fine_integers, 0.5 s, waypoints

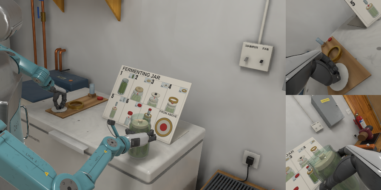R 586 98 105, 25 95 -20, 97 -26 0, 87, tips 15 -5 125, 21 97 125, 5 98 126. L 252 564 32, 0 0 -100, -69 -72 0, 13, tips 15 -31 124, 22 -58 126, 4 -60 126. Base. Camera 318 -948 667, 23 91 -35, 97 -23 7
58613,9767,10509,-15624,-11983,-12735,8677,1486,-458,12501,2138,9674,12522,450,9765,12597,25216,56441,3213,29128,-11737,49,1281,1531,-3076,12431,2153,-5757,12551,429,-5957,12555,0,0,0

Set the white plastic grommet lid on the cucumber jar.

58593,9774,10495,-15611,-12011,-12767,7169,1384,2644,12702,2042,6636,12511,504,8419,12571,30497,52409,6291,29076,-11850,51,0,1602,-4256,12073,2051,-5041,12336,456,-5494,12344,1,0,0
